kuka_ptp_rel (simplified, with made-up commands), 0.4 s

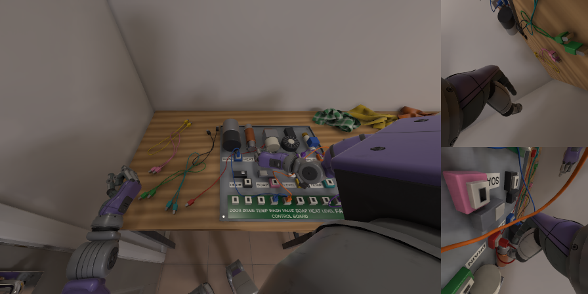R joints 59 87 -110 114 -78 -39 71, 363 -379 905, 82 -39 -43, 39 92 -9, 8, tips 15 30 124, 15 63 125, 6 43 71, -10 41 62. L joints -2 24 -17 117 8 -1 -79, 457 137 1000, 98 22 4, -21 98 -5, 12, tips 15 -27 124, 15 -66 125, 6 -43 74, -10 -40 66. Torso joints 517. Base. Head -28 50. Camera 98 -36 1408, 57 -30 -76, -47 -88 0

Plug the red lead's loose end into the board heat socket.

R: PTP_REL {A1 -0.67, A2 5.83, A3 0.37, A4 8.79, A5 2.31, A6 -0.09, A7 -5.34}
R: GRIP(12.9)
R: SET_middle({middle_x 0.2, middle_y 0.1, middle_z 2.1})
R: SET_ring({ring_x 0.0, ring_y -1.1, ring_z 1.7})
L: PTP_REL {A1 -0.10, A2 0.02, A3 0.02, A4 0.00, A5 0.00, A6 0.07, A7 0.00}
